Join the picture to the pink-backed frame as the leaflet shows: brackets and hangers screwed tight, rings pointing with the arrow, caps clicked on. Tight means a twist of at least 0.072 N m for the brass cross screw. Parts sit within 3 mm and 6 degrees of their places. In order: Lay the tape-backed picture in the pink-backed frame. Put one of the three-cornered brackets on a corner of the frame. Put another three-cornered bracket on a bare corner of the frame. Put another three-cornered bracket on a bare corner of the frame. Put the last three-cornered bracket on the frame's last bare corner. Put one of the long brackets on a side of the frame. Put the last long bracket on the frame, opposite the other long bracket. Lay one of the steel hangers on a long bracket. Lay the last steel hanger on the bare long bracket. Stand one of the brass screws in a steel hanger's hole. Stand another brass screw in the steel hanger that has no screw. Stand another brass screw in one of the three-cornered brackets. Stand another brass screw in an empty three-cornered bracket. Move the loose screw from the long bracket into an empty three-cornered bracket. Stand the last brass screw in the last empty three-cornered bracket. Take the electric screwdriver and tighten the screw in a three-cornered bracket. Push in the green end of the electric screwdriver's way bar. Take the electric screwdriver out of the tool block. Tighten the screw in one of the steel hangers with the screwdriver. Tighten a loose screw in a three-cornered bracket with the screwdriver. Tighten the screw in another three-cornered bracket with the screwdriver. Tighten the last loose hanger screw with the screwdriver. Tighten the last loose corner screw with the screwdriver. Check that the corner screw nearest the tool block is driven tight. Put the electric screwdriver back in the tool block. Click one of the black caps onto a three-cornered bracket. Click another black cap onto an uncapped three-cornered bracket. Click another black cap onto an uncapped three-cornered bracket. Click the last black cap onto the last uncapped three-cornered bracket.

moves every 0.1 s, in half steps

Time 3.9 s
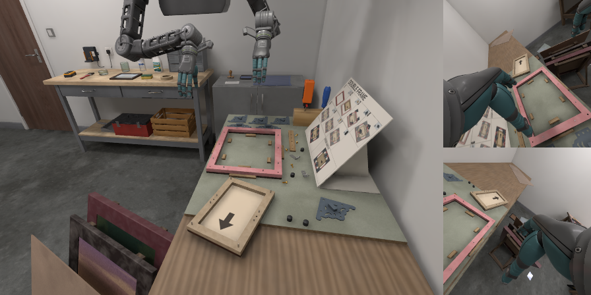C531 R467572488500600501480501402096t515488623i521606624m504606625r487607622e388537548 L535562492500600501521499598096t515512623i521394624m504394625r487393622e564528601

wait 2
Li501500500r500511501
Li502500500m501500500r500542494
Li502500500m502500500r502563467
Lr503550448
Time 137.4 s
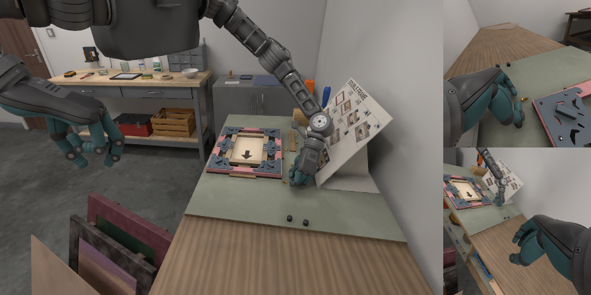C531 R447550327500600501597500523025t515527625i524567626m506567625r490540566e347483359 L553633407459591508519500598009t517470606i518437607m506457574r490460566e552547498

L497500501
L494502501
L492502502e503496502
L490502500
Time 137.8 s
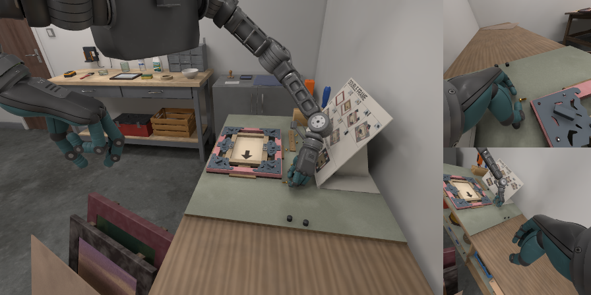C531 R447550327500600501597500523025t515527625i524567626m506567625r490540566e347483359 L552633407459591508519500598009t517470606i518435607m506457574r490460566e552546499

L490502500
L489504502
L492506502
L497506501
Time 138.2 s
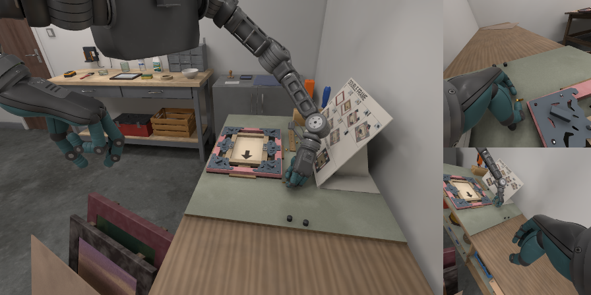C531 R447550327500600501597500523025t515527625i524567626m506567625r490540566e347483359 L550634407459591508519500598009t517470606i518435607m506457574r490460566e552547499

L498508499
L500508500
L499510502
L500508500
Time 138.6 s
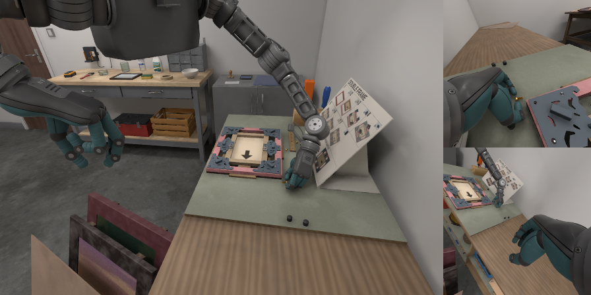C531 R447550327500600501597500523025t515527625i524567626m506567625r490540566e347483359 L550636407459591508519500598009t517470606i518435607m506457574r490460566e551547499

L498508499
L500500500
Li500500501
hold
hold
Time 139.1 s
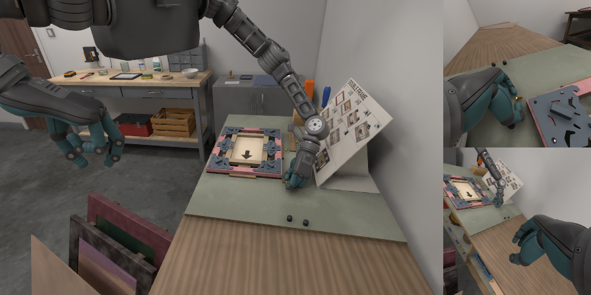C531 R447550327500600501597500523025t515527625i524567626m506567625r490540566e347483359 L550636407459591508519500598009t518471606i518436608m506457574r490460566e551548499

hold
hold
Lt500495500i500505500
hold
Li501505500
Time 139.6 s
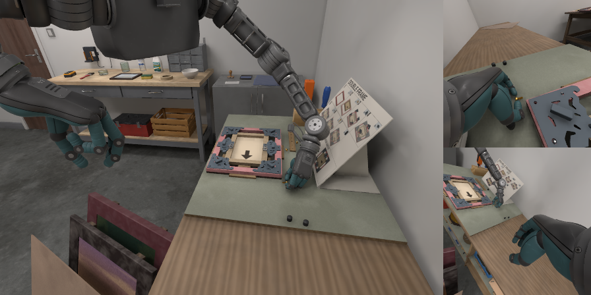C531 R447550327500600501597500523025t515527625i524567626m506567625r490540566e347483359 L550636407459591508519500598005t518467606i518439608m506457574r490460566e551548499

L500502500t500498500i501505500
Li501505500
Lt500499500i500505500
L499502502t500498500i500505500
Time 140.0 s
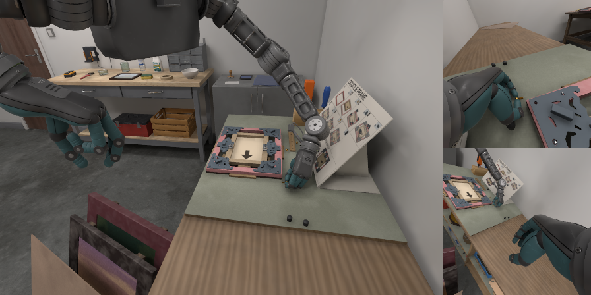C531 R447550327500600501597500523025t515527625i524567626m506567625r490540566e347483359 L550636407459591508519500598000t518465606i519444608m506457574r490460566e551548498

Lt500497500i500503500
Lt500500499i500502498r500500499
Lt500498498i501504497m500500497r500500497
hold
